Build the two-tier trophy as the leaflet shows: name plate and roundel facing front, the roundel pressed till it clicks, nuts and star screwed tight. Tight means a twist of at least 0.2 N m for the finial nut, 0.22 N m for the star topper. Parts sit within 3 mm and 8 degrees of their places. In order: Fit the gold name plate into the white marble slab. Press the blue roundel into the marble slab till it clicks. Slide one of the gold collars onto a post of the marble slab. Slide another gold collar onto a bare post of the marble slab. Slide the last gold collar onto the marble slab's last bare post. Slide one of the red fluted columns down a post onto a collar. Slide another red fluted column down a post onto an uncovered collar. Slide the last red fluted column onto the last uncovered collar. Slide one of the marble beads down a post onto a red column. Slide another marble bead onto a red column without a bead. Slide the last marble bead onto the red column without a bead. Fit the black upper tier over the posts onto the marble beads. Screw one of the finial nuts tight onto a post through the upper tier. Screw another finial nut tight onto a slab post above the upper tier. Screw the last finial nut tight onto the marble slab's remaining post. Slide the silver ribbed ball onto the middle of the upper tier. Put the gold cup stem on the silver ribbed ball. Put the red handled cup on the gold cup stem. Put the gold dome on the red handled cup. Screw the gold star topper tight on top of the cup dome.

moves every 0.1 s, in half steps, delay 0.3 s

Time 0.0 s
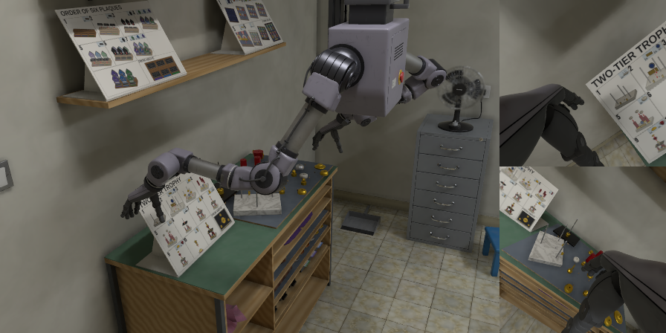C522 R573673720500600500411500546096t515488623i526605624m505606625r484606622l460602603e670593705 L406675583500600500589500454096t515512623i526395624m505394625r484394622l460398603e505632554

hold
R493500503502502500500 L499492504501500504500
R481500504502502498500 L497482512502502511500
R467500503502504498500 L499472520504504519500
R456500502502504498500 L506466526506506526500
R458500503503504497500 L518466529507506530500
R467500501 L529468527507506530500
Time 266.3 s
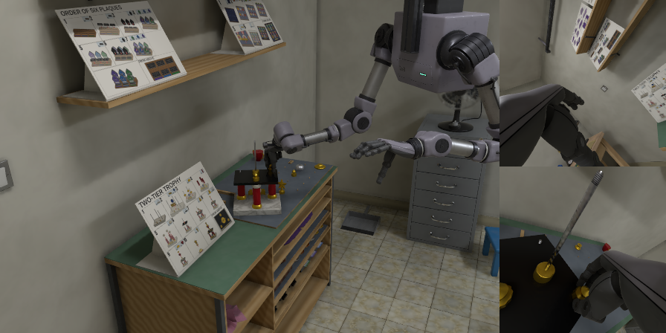C522 R512695722499600498474501597019t514529624i522563625m505563625r488542556l472540551e599638710 L580633570429565473568573500096t515512623i526395624m505394625r484394622l460398603e705636607

R502502500500412498500t500499500i500501500
R502502498500386498500m500500499
R502500498500382500500
R500498498500380500500
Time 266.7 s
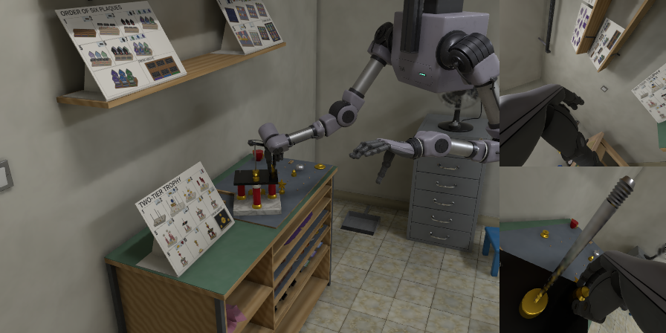C522 R511695722499600499515501599023t514527624i522564625m505566625r488542556l472539551e588632706 L580633570429565474568574500096t515512623i526395624m505394625r484394622l460398603e705636607

R502500500500382502500
R502500500500382502500
R502500500500380502500t500503500i500498500m500498501r500498510l501498508
R502500500498382502500t501500500i500496500m500497501
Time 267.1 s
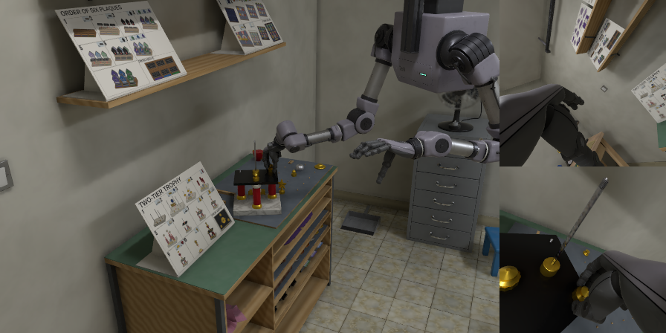C522 R512695722501600500431501572024t515527624i522565625m505566624r488542556l472539552e611643717 L580633570429565474568573500096t515512623i526395624m505394625r484394622l460398603e705636606

R500498500498430502500i500498500m500501500
R500498502498520502500t501514497i500495499m500496498r500500501l500501501
R498502498498588500500t502529490i499488496m500489495r500500497l500500498
R498502498500614500500t503534486i499484494m500486494
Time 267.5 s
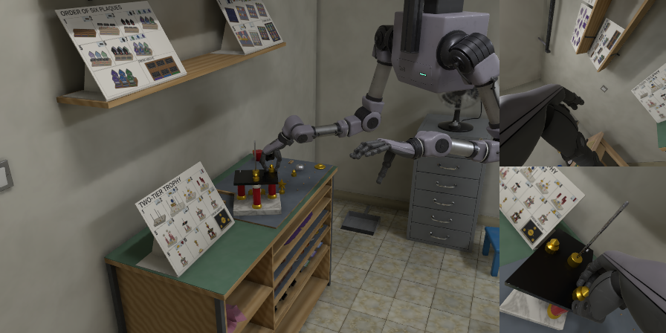C522 R512695722501600500400501499023t515527624i522564625m505565625r489540565l473537559e617643733 L580633570429565474568573500096t515512623i526395624m505394625r484394622l460398603e705636606

R496500501502618500500t505534485i499483493m500485493r500500497l500500497
R498500502502618500500i499482494m500484494r500500497
R497500503502618500500t506532487i499484494m500485494l500500498
R497500503500620498500t506530488i499485495m500486495r500500497l500500498
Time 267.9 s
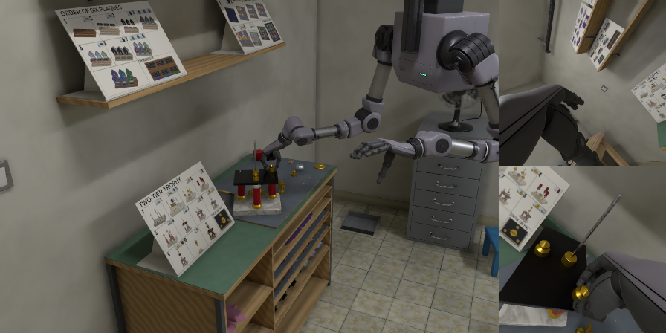C522 R512695722500600499416501555019t513530624i522564625m505564624r489540563l473537557e612643718 L580633570429565473568573500096t515512623i526395624m505394625r484394622l460398603e705636607

R499500504500616498500t503516495i499492497m500493497r500500499l500500499
R499500504502616498500t500501500i500501500m500500499r500500501l500500501
R500498502t500500499m500501500r500500502
R500498502500482498500t500500499i500501500m500501500
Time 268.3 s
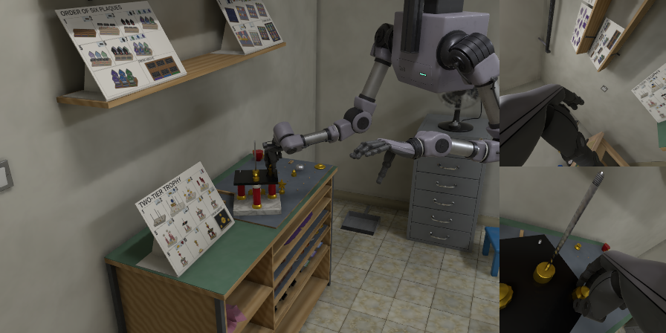C522 R512695722499600499474501597019t513530624i522563625m505563624r489540560l473537555e599638709 L580633570429565473568574500096t515512623i526395624m505394625r484394622l460398603e705636607

R502502500500412498500t501500500i500501500
R504502499500384498500t500499500m500500499
R502500498500384500500m500501500
R500500500500380502500
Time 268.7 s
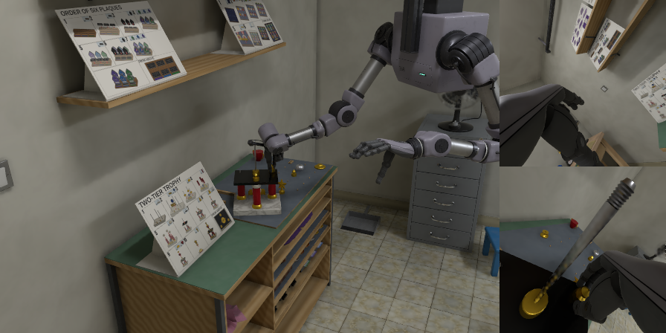C522 R511694722499600499516501599023t513528624i522565625m505566625r489540561l473537556e588632706 L580633570429565474568574500096t515512623i526395624m505394625r484394622l460398603e705636607

R502500500500380502500t502499500i500498500m500502501r500500505l500500504
R502500500500382502500t502499501i500496500
R500498500500432502500
R500500502500518502500t501506499i500498499m500497499
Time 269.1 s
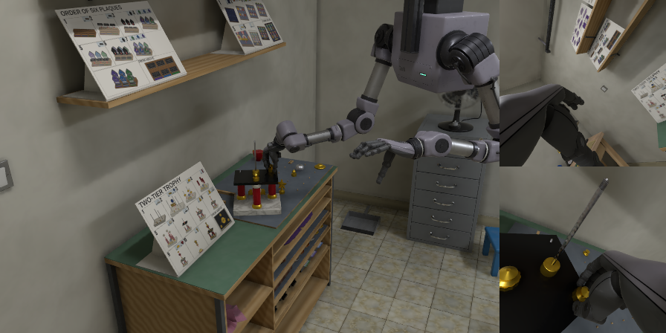C522 R512695722501600500430501572025t513526624i522566625m505567624r489540562l473537556e612643718 L580633570429565474568573500096t515512623i526395624m505394625r484394622l460398603e705636606

R498502498498588500500t502522494i499491497m500490497r500500497l500500498
R498500498500616500500t504533487i499485494m500485494
R498498502500618500500t505535484i499482493m500485493l500500497
R497498503502620500500i498481493r500500497l500500497
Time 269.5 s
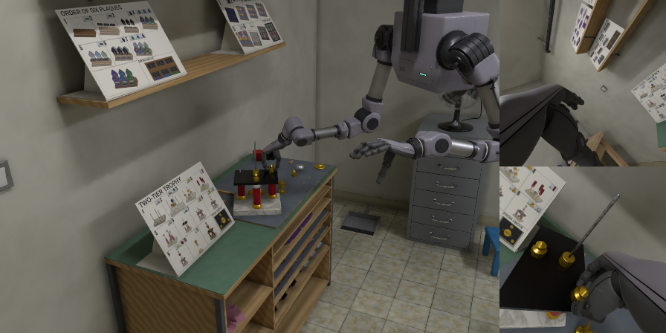C522 R512695722500600500411500546025t515526624i522564625m505568625r489540566l473537560e615644722 L580633570429565474568573500096t515512623i526395624m505394625r484394622l460398603e705636607

R499498504502618498500t506534485i498480493m500484493
R499498504500618498500r500500497l500500498
R501498504500596498500t506533486r500500497l500500498
R502498502502548498500t507531487i499483494m500486494l500501498
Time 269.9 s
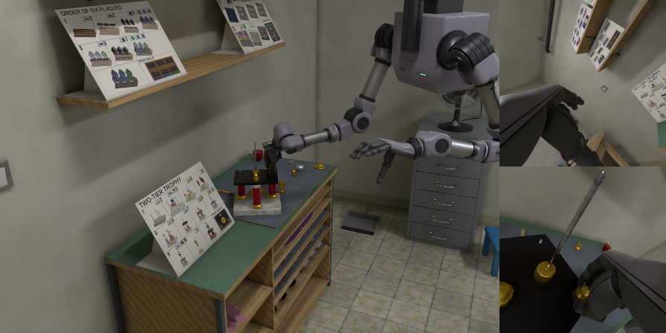C522 R512695722499600499473501596019t513530623i522563625m505564624r489540563l473537557e600638709 L580633570429565473568574500096t515512623i526395624m505394625r484394622l460398603e705636607

Rt507529488i499484494m500487495r500501497l500501498
Rt507527490i499486495m500488496l500501498
R502498502t506525491m500489496r500501498l500501498
Rt505524491i499487495r500501499
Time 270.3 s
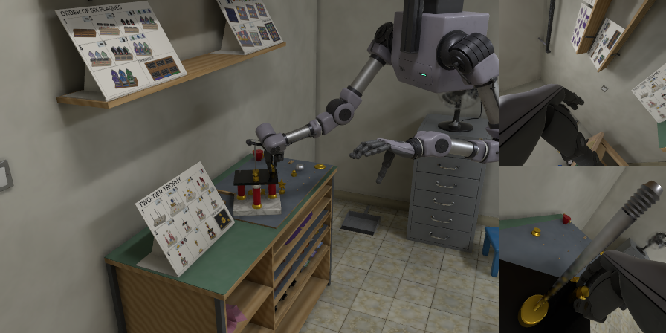C522 R511695722499600500535500594018t513530624i522563625m505564624r489540559l473538554e582628705 L580633570429565474568574500096t515512623i526395624m505394625r484394622l460398603e705636607

Rt505523492i499487496m500491496r500501499l500501499
Rt502512497i499494498m500495498
Rt499500500i500499500m500500501r500499501l500500501
R500500500500474500500t499500500i500501500m500501500r500499501l500499501
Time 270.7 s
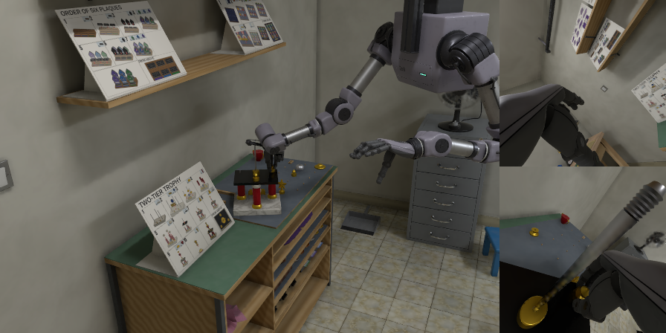C522 R512695722499600500535500594019t514529624i522563625m505563624r488541557l473539552e582628705 L580633570429565474568574500096t515512623i526395624m505394625r484394622l460398603e705636607

R498500500498432500500t500500499
R500500498498400500500i500501499m500501499
R500500498500384500500t501500500i500501500
R503500497500382502500t500499500i500503500m500503500
R502500498500382502500t500498500m500502500
